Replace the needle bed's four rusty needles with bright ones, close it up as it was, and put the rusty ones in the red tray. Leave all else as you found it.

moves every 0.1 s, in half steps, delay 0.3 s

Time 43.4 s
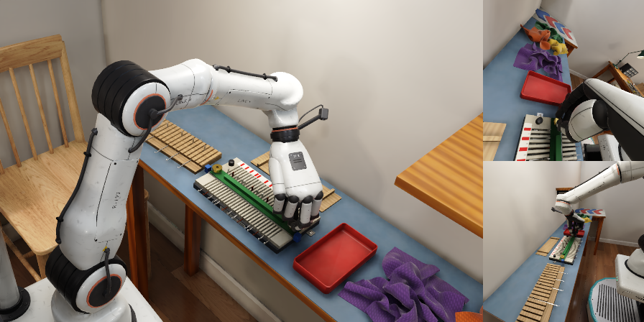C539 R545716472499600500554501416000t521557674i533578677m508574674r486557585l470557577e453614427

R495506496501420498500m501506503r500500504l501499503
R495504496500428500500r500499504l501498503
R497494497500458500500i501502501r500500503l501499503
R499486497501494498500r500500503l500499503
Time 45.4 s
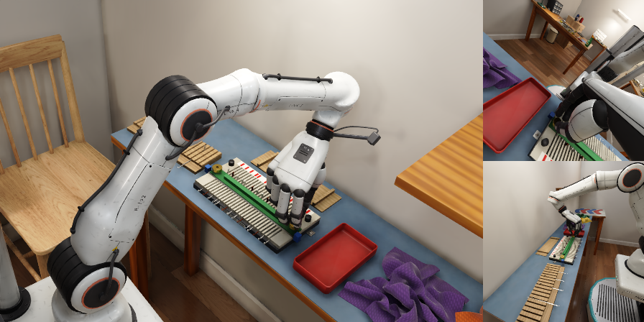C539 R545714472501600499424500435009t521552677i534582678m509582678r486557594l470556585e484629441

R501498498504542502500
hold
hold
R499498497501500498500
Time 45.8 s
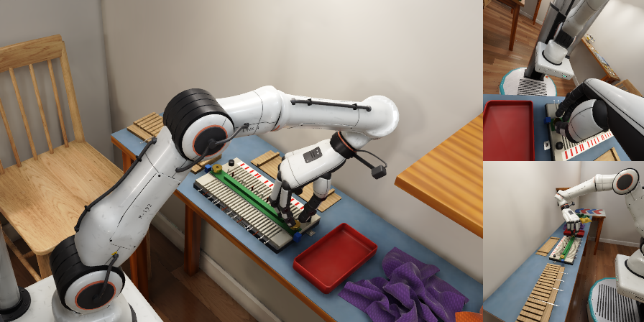C539 R545714472500600499400500497009t521552677i534582678m509582678r486557594l470556585e487629435

hold
hold
R498508499
R498518499500494500500
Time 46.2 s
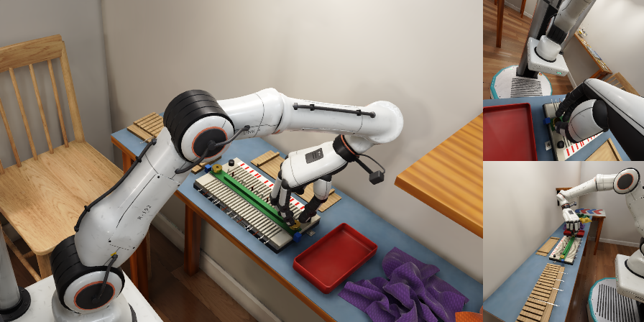C539 R546714472500600500400500498009t521552677i534582678m509582678r486557594l470556585e487629435

R498516499500460500500
R500506500500422500500
R500506500500402500500m500502502
R498506499498396499500m500503503
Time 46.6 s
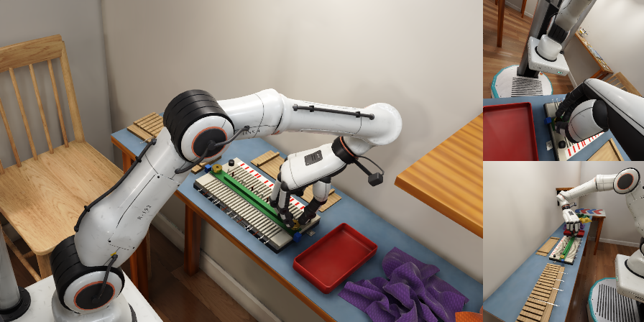C539 R545716472500600500400500493008t522552677i534582678m509580676r486557594l470556585e487630437

R498506499498392499500t499500500m500505504
R498504499498394499500
R498506499496394498500m501508505
R499506497496394498500i500499499
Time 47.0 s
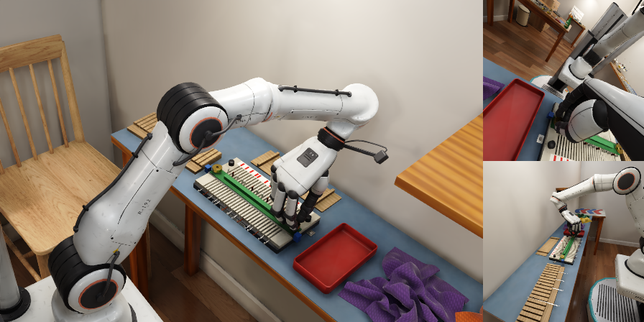C539 R545716472500600501424501435007t522551677i534582678m509578675r486557594l470556585e483629442

R499506497498394499500m501510505
R499506497499392497500m501511506
R499506497499392497500m501512506
R499506497501394498500m501513507
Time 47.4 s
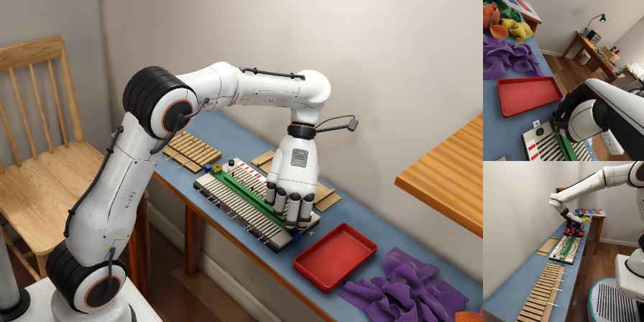C539 R545716472499600500504501400006t521551677i534582678m509577675r486557594l470556585e464619437

R499506497501396498500i500500501m501513507
R499506497501402498500m502514507
R499508497501414498500m502514506
R499508497503428499500m502515506
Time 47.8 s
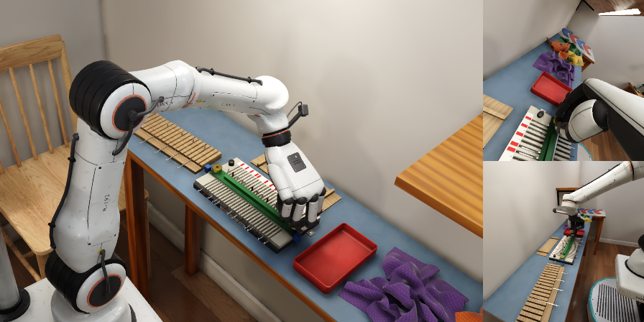C539 R545716472499600500576501435007t521551677i534581677m509578676r486557594l470556585e447612420

R499510497502436501500t501500500
R499510497503444499500m501512505
R499510497503470499500
Rm500511505
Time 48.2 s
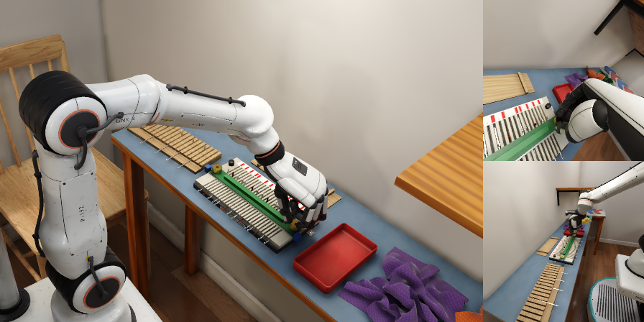C539 R545715472499600499600501491009t521551677i534581678m509582678r486557594l470556585e436611410

hold
R501510498m500509504
hold
Rt500495500i500505500m500514503
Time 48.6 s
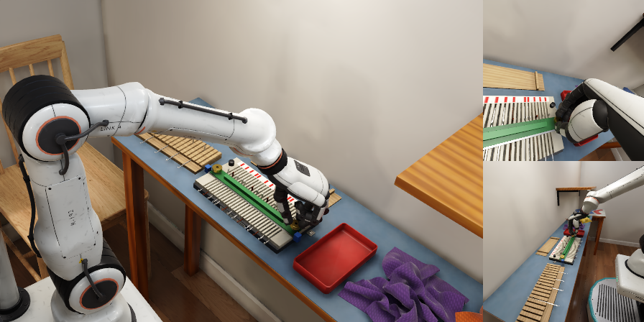C539 R545715472500600500599500510009t522551677i534581678m509583679r486557594l470556585e434612409

R498510499500498500500t500489500i500511500m500517501
Rt500488500i500512500m500503497
R499502497500500500500t500490500m500496496
R501498498t500497500i500502500m500493497
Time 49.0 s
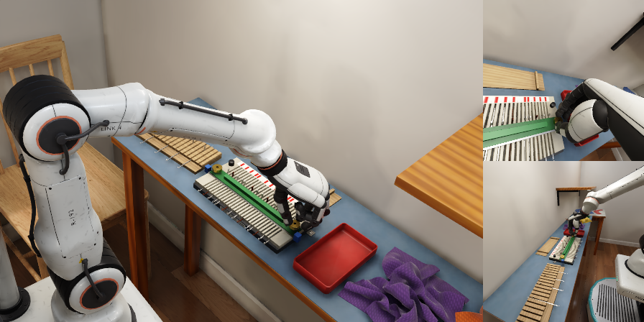C539 R545716472500600500599500510018t521550676i534583678m509595682r486557594l470556585e434612409

Rt500501500
R500502500i500499500
R500506500
R500510500
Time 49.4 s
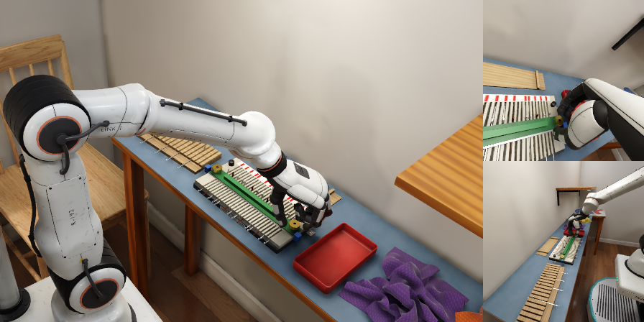C539 R545717472500600500599500511033t521539676i534593678m509594678r486557594l470556585e434612409

R499510497
R499508497
hold
R500500500
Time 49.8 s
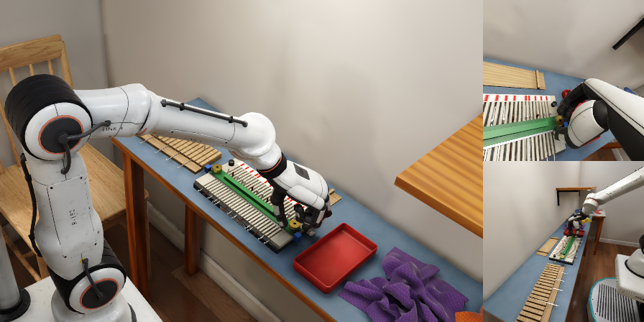C539 R545718472500600500599500511030t522541676i534592678m509593678r486557594l470556585e435612410

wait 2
Rt500504500i500494500m500495500
hold
Rt500504500i500494500m500495500
Rt500504500i500494500m500495500
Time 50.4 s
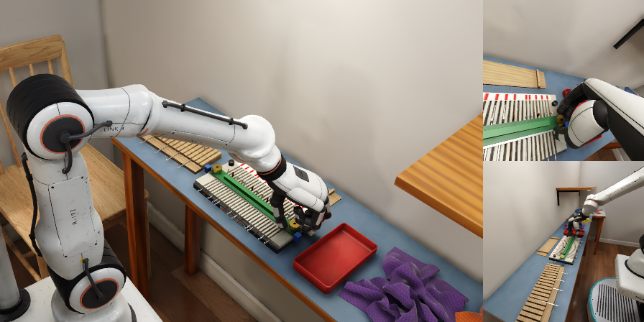C539 R545719472500600500599500511030t522541676i534592678m509593678r486557594l470556585e435611410

Rt500504500i500499500m500495500
Rt500499500m500495500
Rt500502499i499496499m500499499
R498500499500498500500t500507498i499493498m500498498r500501497l500500498
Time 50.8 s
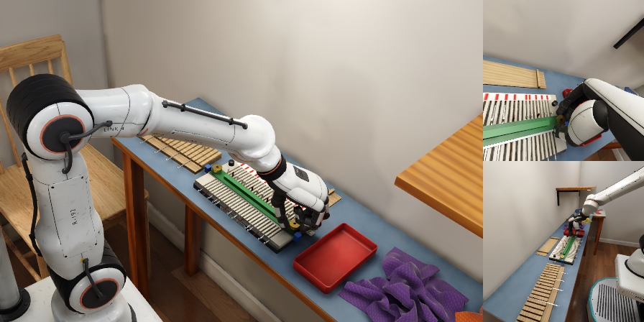C539 R545719472500600500599500511019t521545677i534586679m509586678r486557594l470556585e435611410

R498500499499484502500t501511497i499492498m499497498r500500496l501500496
R498500499501468503500t501510498r500500496
R499498497502462501500t501510498i499492498m500495498r500500496l501501496
R499494497501464498500t502511497i498491497m500494498r500500496l501501496
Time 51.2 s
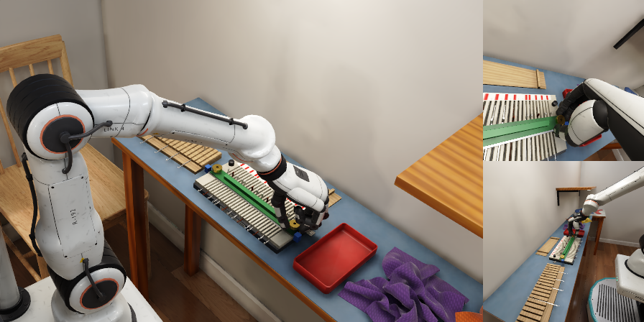C539 R545719472500600500599500513018t521546676i534585679m509585678r486557593l470556583e435612410

R499490497500466500500r500500496
R497484497502468501500i498491497r500501496l500501497
R491474492502472501500r499501496l500501497
R481472483502472501500
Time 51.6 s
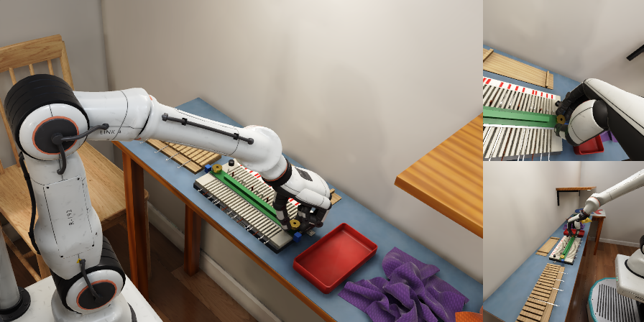C539 R545718472500600499592500539016t521547676i534585679m509585678r486557587l470557578e433612409

R472484475502468501500r499501496l500501497
R468498469500466500500
R469510471500470500500
R474520475502474501500m500496498r500502499l500501499
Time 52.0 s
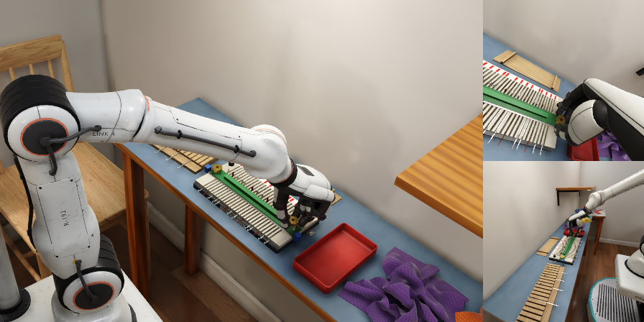C539 R542714469500600500581500559016t521546676i534585678m509584678r486557583l470558575e429612408

R483528484501484503500
R494530493
R499524497499498502500t501509498i499493498m500497499r500502499
Rt501508498m500498499
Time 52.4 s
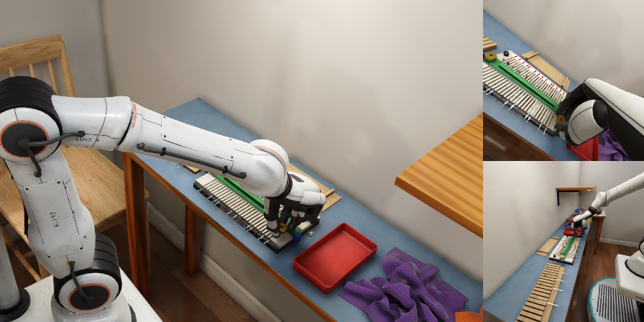C539 R536716464501600500568500574016t521546676i534585678m509584678r486558580l469559573e426612408

Rt501509498m500497499
Rt501511497
hold
Rt501505499i499497499m500498499
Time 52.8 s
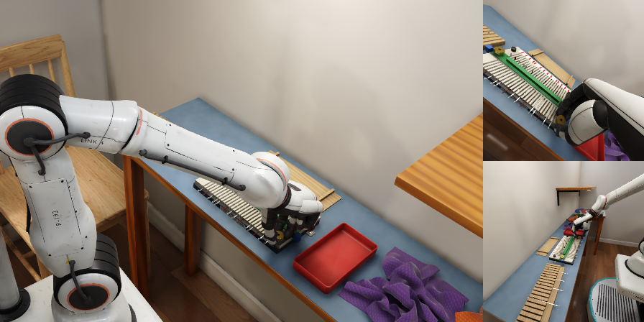C539 R535720463500600500565500576017t521546676i534584678m509584677r486561580l469560572e428612409

Rt500499500i500501500m500500499
Rm500501500
Rt500498500i500502500m500502500
R500494500t501498500i500503500m500503500
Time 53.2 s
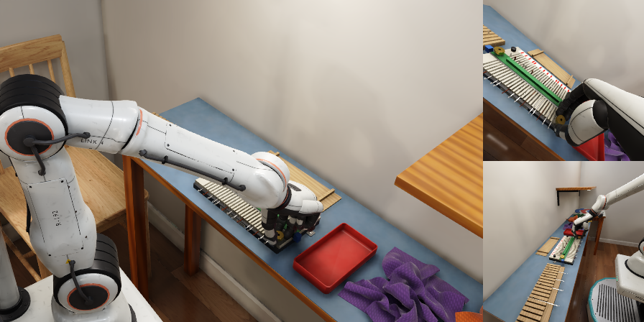C539 R535720463500600500565500576017t521545677i534584678m509584678r486561580l469560572e428612409

R500480500t501497500i500505500m500504500
R493464512t501496500i500507500m500506500r500497504l501497504
R479454528500496500500t500498500i500505500r500497509l500498504
R461466555500492500500r500498506l501497508
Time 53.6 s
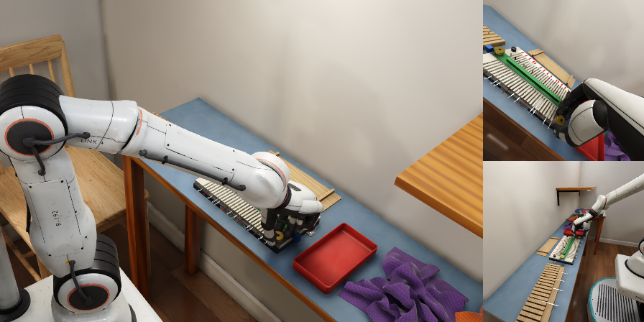C539 R535720463500600500565500576022t521543677i534586678m509586677r486561580l469560572e428612409

R442488584500490500500t500501500r500499504l500499504
R431500603500488500500r500500503
R428502604502486501500l501500502
R428504606502486501500r500500503
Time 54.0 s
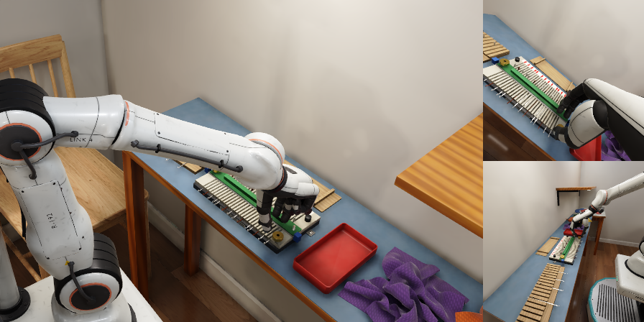C539 R529712472500600500562500578031t521540677i534592678m509592677r486558587l469556579e423613405

R428504606502486501500r500500503l501500502
R429502602504488502500r500500503l500500503
R428502604504488502500r500500503
R440502587504488502500
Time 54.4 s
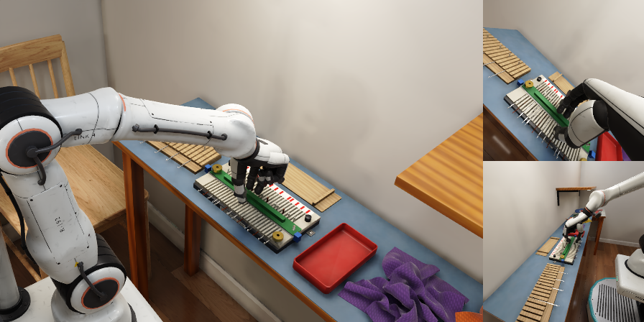C539 R514713496501600498554501584030t521541677i534592678m509592677r486558590l470556581e428613402

R452502571504490502500r500499501l501499501
R472500540
R489500515
hold
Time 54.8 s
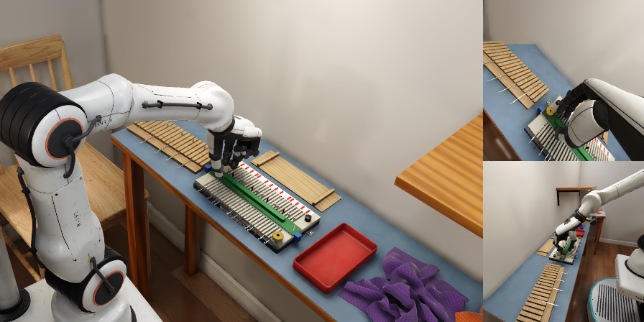C539 R501713515501600498547501588030t521541677i534592678m509592677r486558593l469556584e434612406

hold
hold
hold
hold
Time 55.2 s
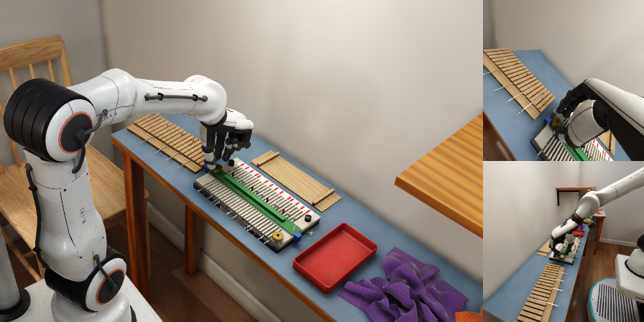C539 R498714521500600499546500589030t521541677i534592678m509592677r486557594l470555585e436612408

hold
hold
R503512497
R505526498
R503530499
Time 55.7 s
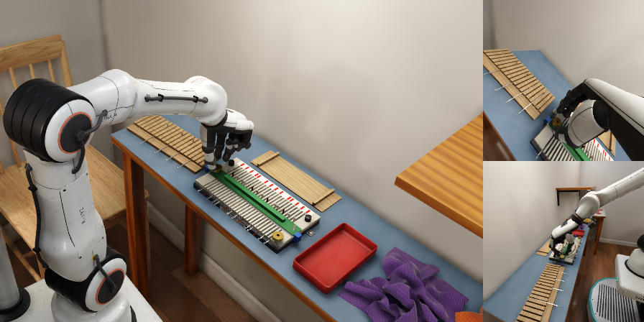C539 R498714521500600500546500589030t521541677i534592678m509592677r486557594l470555585e436612408

R501522498
R499512497
hold
hold
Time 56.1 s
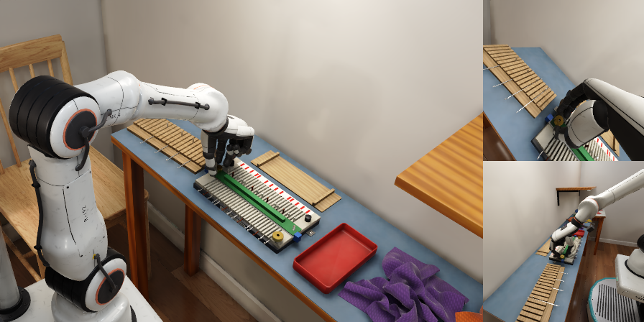C539 R498719520500600500546500589030t521541677i534592678m509592677r486557594l470555585e437611410

Rt500503500i499497500m500498501
Rt500505500i499495500m500496501
Rt500505500i500495500m500496500
Rt500505500i500495500m500494500
Rt500505500i500499500m500494500
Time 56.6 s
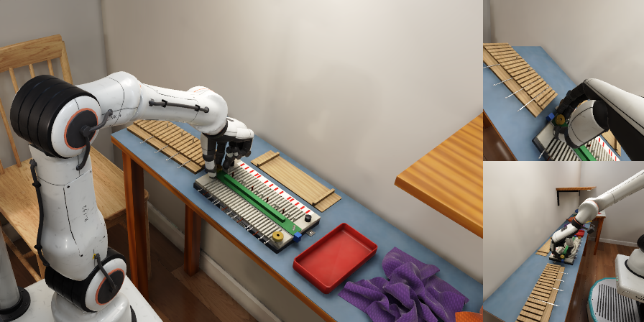C539 R498720520500600500546500589025t522543677i533590678m509590678r486557594l470555585e437611410

Rt499500500m500495500
Rt500502499i500497499m500499499
Rt501518494i498489497m499492496r500501498l500501498
Rt503532488i497483494m499486493r500500496l501500496
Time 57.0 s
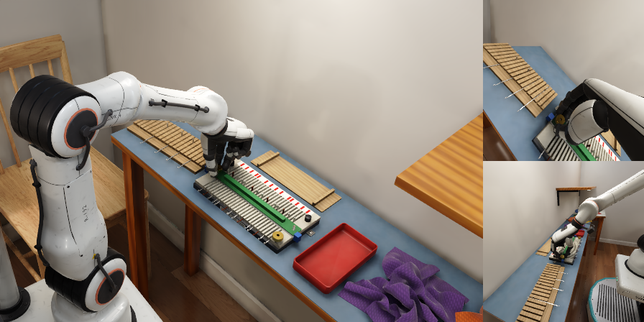C539 R498720520500600500546500589019t521546677i534588679m509585679r486557594l470555585e437611410

Rt504534487i497483494m499485493r500500496l501501496
Ri497482494r500500496l501501496
Rr499500496l501501496
R500498500500498500500r499500496
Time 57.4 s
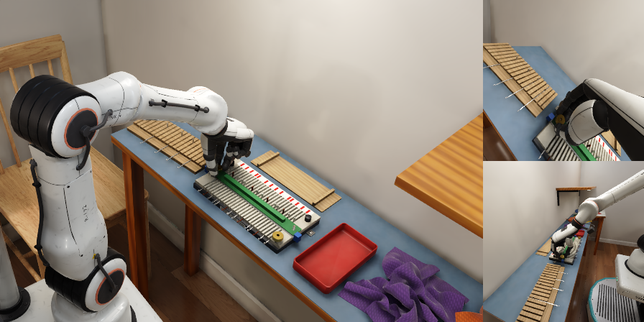C539 R498720520500600500546500589015t521548676i534587678m508583677r486557590l470556581e437611410

R500500500500486500500r500501496l500501497
R501498498500472500500t505535486i497481493m499486493r500501496l500501497
R501498498499466502500t505541482i496478492m499484492r500501496l500501497
R500498500499462502500t505544480i496476490m499482491r499501496l500501497
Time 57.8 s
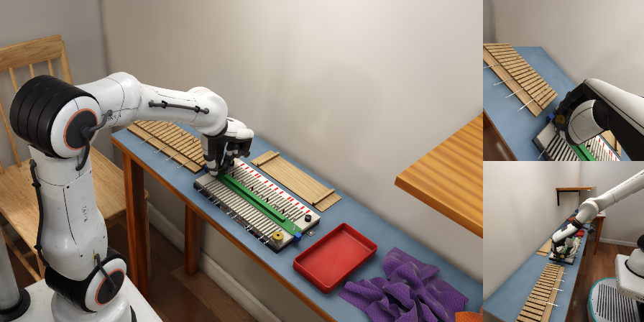C539 R498720520500600500542499591014t521548676i534586678m508582677r486557586l470557577e437611410

R500498500500458500500i495475490
R500498500500456500500r500502498l500501498
R500498500500466500500t506544480r500502499l500501499
R500498500501484503500
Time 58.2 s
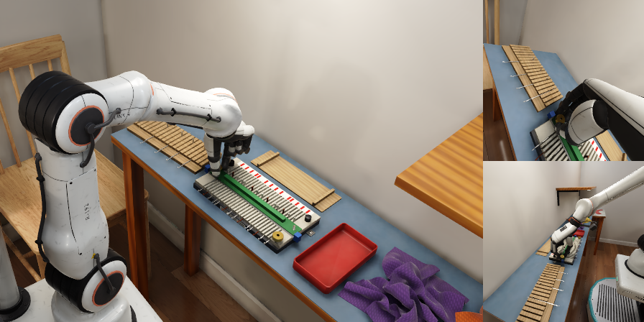C539 R499720520500600500514500599012t521549676i534586678m507580676r486558581l469558573e440611414

Rm501485492r499502499
R501498498500500500500
hold
R498498499t502526491i498485495m500491496
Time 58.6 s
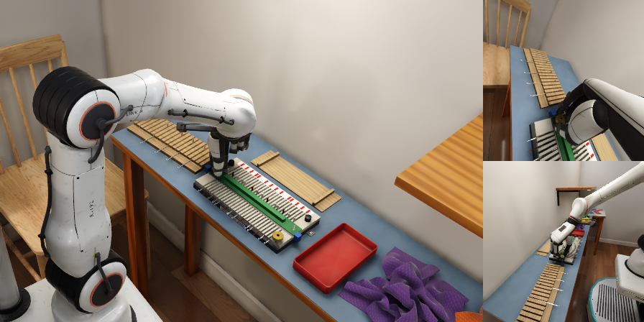C539 R499720520500600500498500600012t522549676i533586678m507580676r486560580l469559572e443612417

Rt500502500i500498500m499499500r500499500
Rt499499500i500501500m499501500
Rt500499500i499502500m499501500
R499496497t500499499i499502499m500502499
R499486497t500499499i499503499m500503499
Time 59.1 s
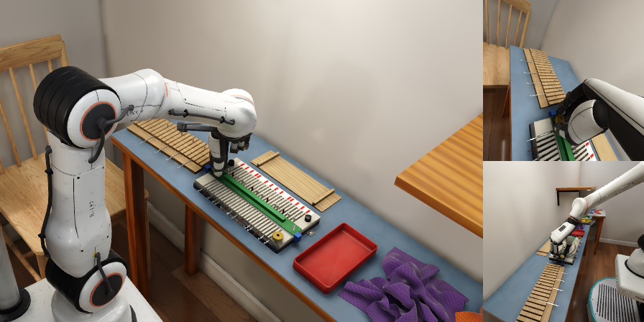C539 R499720521500600500498500600015t522547677i534587679m507580677r486560580l469560572e443612417

R499480497t500494499i500506499m501509500r500499502l500499502
R499476497t500494500i500505500m502511501r500498509l501497507
R501480498500508500500t500496501i501502501m502507502l501498505
R501490498500522500500i501499501r500499505l502496505
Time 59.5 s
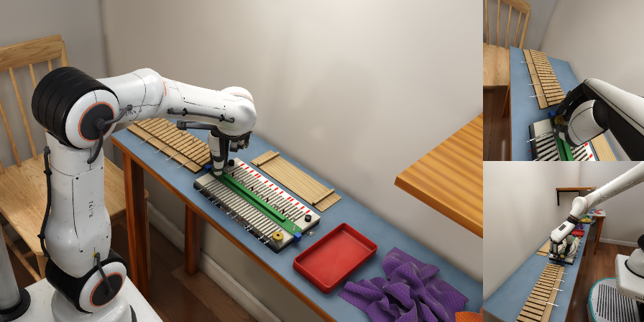C539 R499717521500600500498500600022t522544676i533591678m507585676r486560580l469559573e442612416

R499498497498534499500r500500503l501498504
R499500497498538499500t500501500r500500503l501498504
R500498500500538500500r500500503
R498500499500538500500r500500503l501500502
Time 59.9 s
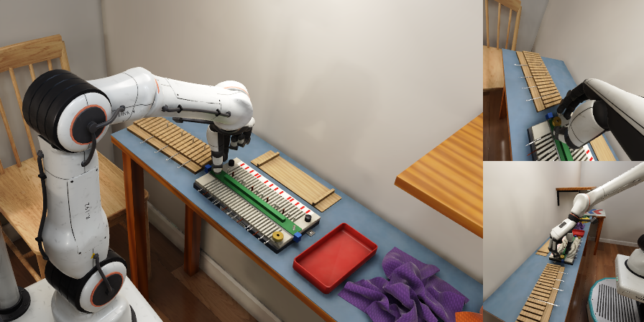C539 R498715520500600500513500599031t522540677i534593678m509592678r486558588l470555580e439611413

R500498500501536498500r500500503l500501502
R499498497499536497500
R499498497499534497500l500501502
R500498500501534498500
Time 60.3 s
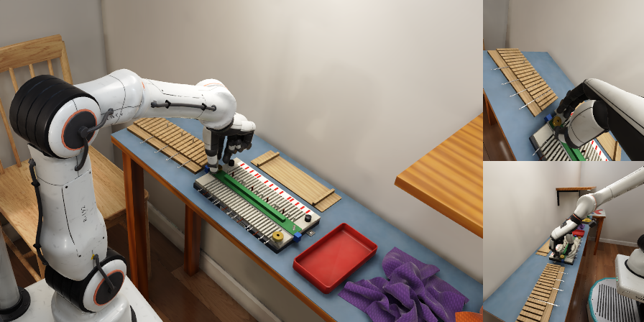C539 R498715520499600500541500591030t522540677i534593678m509592678r486558593l470555583e436611409

R500498500501536498500
R500500500498536499500
R499500497498540499500
R501500498498544499500
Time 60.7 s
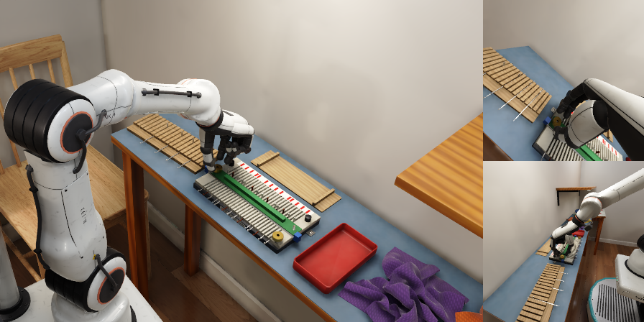C539 R498715521500600501564500577030t522540677i534593678m509592678r486558594l470556585e436612407

R500498500498548499500
R500498500498550499500
R500500500498562499500
R500500500498580499500
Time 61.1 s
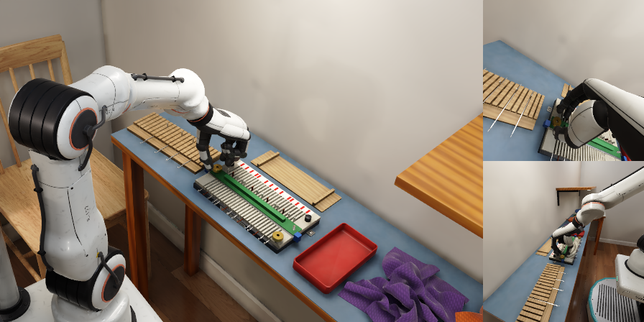C539 R498715521499600500585500552030t522540677i534593678m509592678r486558594l470556585e438611410

R500500500498592499500
R500500500498598499500
R498502499496600500500
R497502501497604503500
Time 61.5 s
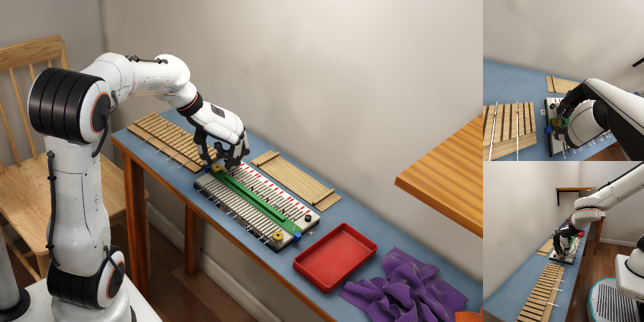C539 R498714521500600502600500496030t522540677i534593678m509592678r486558594l470556585e441612423

R497502501497594503500
R498504499497554503500
hold
hold
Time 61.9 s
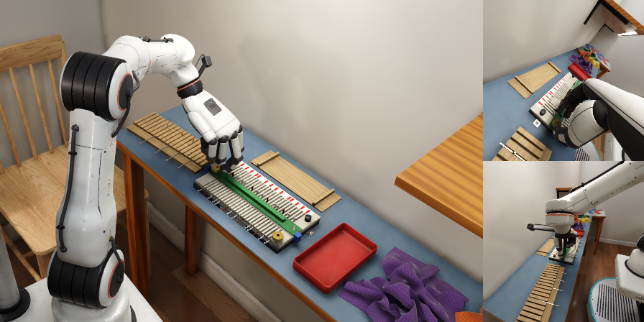C539 R498714521501600501571500430030t522540677i534593678m509592678r486558594l470556585e447618445

hold
hold
hold
R499498497
hold
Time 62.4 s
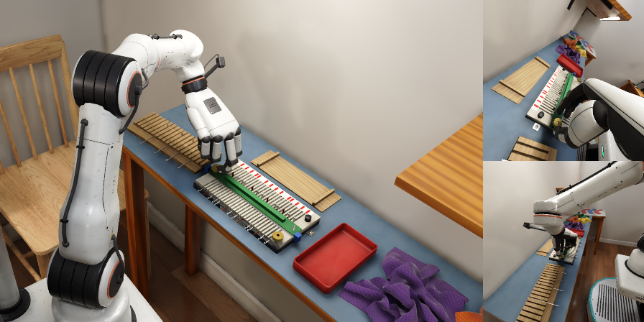C539 R498715521500600500566500425030t522540677i534593678m509592678r486558594l470556585e448619447

R500498496
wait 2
R499500497500550500500t500501500i500497500m500499500
R499502497500600500500t500507500i500493500m500493500
R502504501500618500500t500511500m500490500
R503502499500618500500t500505500i500493500m500495500
R503500499499616502500t500504500i500495500m500495500
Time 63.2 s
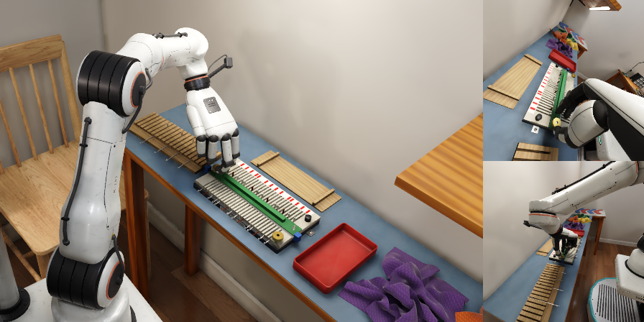C539 R498715521500600500545500411029t522541677i534591679m509592678r486558594l470556585e449621450

R503500499501616503500t500503499i499496499m500497499l500500499
R502498496501608503500t501514496i498493497m500492497r500500497l501500497
R500496496501596503500t500501499i500498499m500499499r500499500l501500500
R502502496502572501500t500508498i500495499m500496499r500500498l501500498
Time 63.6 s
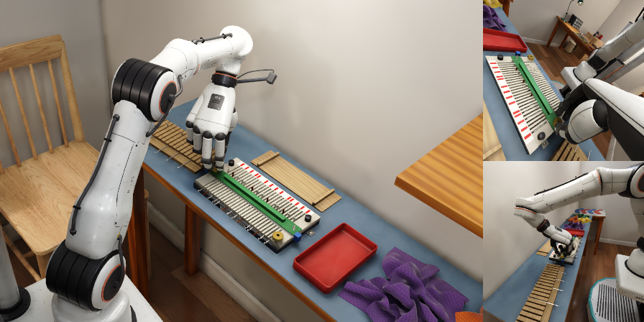C539 R498716521501600499449500414011t522550677i534582678m509582678r486558594l470556585e464631462

R502514496504534502500t501512496i499493498m499494498r500500496l500500497
R499514497504488502500t502517494i498492497m499492496l501500496
R499510497502442501500t499493502i500504501m500505502r500500503l500500502
R496510500500412500500t499491503i501505501r500500503l500500503
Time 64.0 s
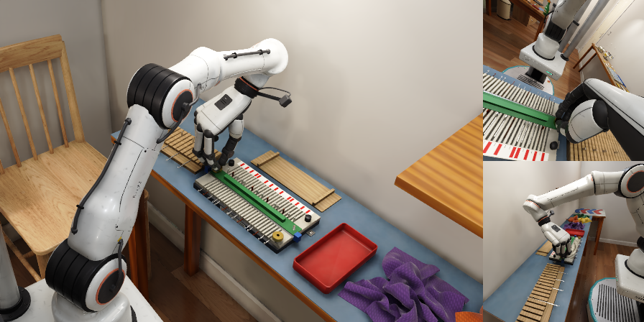C539 R499717521500600499413500451000t522558674i533577677m509577676r486557591l470556582e469630458

R494510499500396500500t499489504i501506502r500500503
R494508498497386501500t499491503m501507504r500500502l500500502
R496508498496384498500t499491503i500501501m501508505
R496510498496384498500t499491503i500499500m501509505r500500501
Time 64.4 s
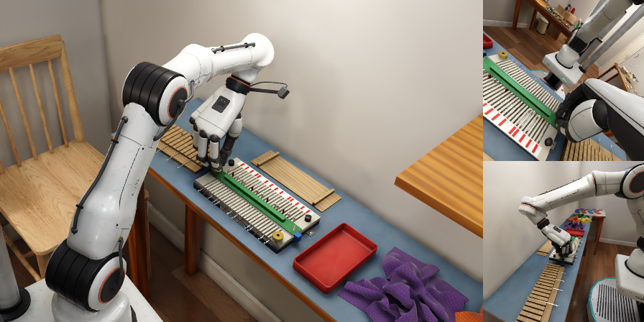C539 R499717521500600502454502411001t522556675i534582678m508576675r486557592l470556583e463631462

R496510498496382498500t498490503i500498500m501510505
R497510497498382499500i500498499m501511505
R495510496498384499500t498489502m501512505
R496510494499388497500t499489502m500512506
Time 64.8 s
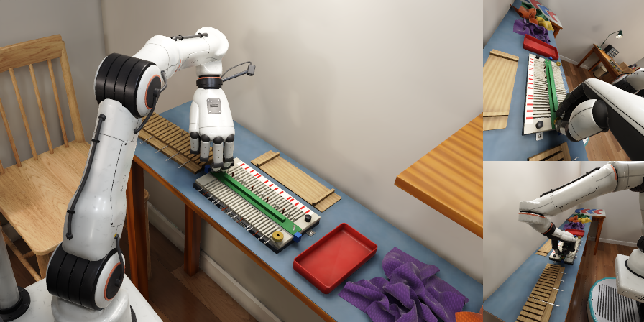C539 R498717521500600501539501408003t522555676i534582679m509577676r486557594l470555585e451623454

R498510495501392498500t499489502m500512506
R499510493501396498500t500499500m500514507
R499510493500400500500t501505498m501515507
R501510492500402500500t501507498
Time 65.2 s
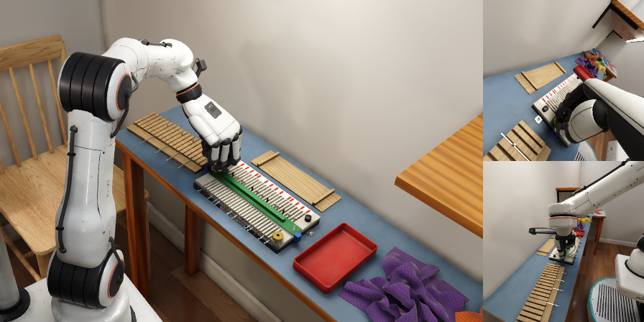C539 R498717521499600500592501460012t520545678i534581678m509577675r486557594l470555585e445616439

R501508492503414499500m501516508
R501496492503452499500m501517508
R502490494503496499500m501518508
R503494499502542501500t500501500
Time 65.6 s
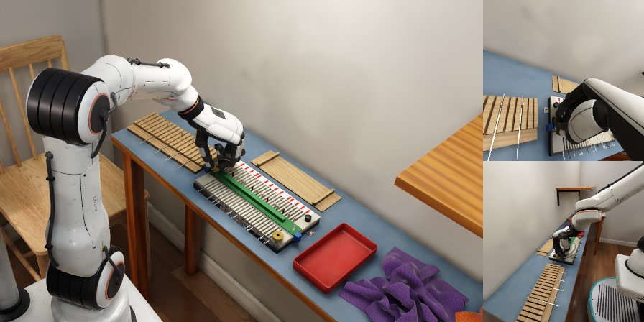C539 R498716521500600499592501540008t521550677i534581678m509578676r486557594l470555585e439611414

R500496500500574500500m500495497
R499498502499588497500m499488495
R499500502499596497500m499488495
R499500502498602499500
